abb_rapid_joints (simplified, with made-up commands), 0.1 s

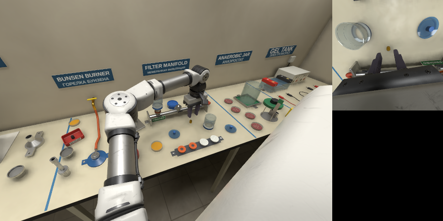R joints 18 102 93 76 78 90 -83, 576 -504 67, 0 1 -100, 19 98 1, 34. Torso joints 582. Base. Camera 237 -54 535, 61 -48 -63, -62 -78 0
MoveAbsJ [18.3,101.6,93.0,75.6,77.9,90.4,-82.6], v10, fine, tool0;
g_MoveTo 33.5;
Set_torso [582.0];
Set_base [0.0,0.0,0.0];

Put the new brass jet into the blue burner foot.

MoveAbsJ [17.9,100.7,93.4,76.6,79.1,89.0,-79.5], v100, fine, tool0;
